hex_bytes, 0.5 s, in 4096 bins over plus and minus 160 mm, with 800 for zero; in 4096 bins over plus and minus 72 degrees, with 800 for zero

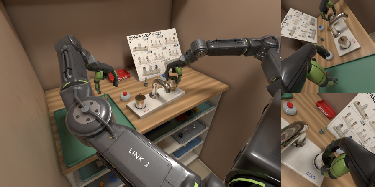R 174 413 721, 0 100 0, -70 1 72, 44, tips 15 16 124, 24 75 125, 6 75 125, -10 42 56, -22 42 51. L -148 344 544, 1 100 -1, -69 1 -72, 68, tips 15 -5 124, 24 -88 126, 6 -89 125, -10 -40 66, -21 -39 59. Base. Camera 505, -1 57 82, 100 1 0

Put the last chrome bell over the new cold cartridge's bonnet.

8017FE968800800800B3B800800800800800800800800800800800800800800800800800800800800800489800800800800800800800800800800800800800800800800800800
